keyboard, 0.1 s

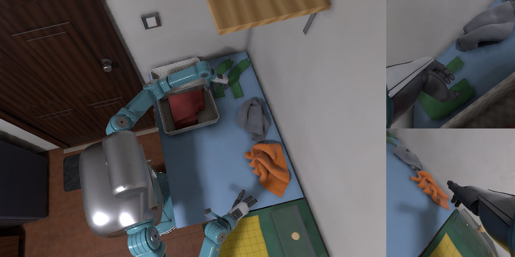R 149 1140 65, 31 93 21, 77 -38 51, 0, tips 64 96 80, 23 81 105, 5 85 111. L 72 1182 718, -6 100 -2, -97 -7 -24, 31, tips 15 -24 125, 21 -70 125, 4 -70 125. Base. Camera 2044, -7 93 37, 100 7 0

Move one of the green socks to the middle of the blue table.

L> f9
